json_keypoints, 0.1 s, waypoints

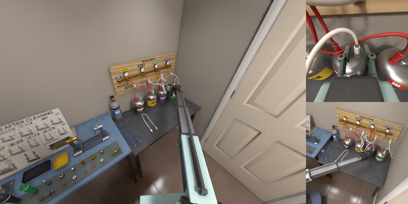R 1168 -49 215, 78 54 -32, 57 -82 0, 35. Head -4 38. Camera 41 164 865, 78 -5 -62, -6 -100 0
{"arm": {"points": [1074.5, -113.1, 253.1, 1152.5, -25.9, 214.8, 1183.8, -71.2, 214.9]}, "head": [-0.063, 0.667]}

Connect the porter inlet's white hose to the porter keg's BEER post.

{"arm": {"points": [1064.1, -117.8, 253.5, 1142.0, -30.7, 214.6, 1173.4, -76.5, 214.6]}, "head": [-0.066, 0.668]}
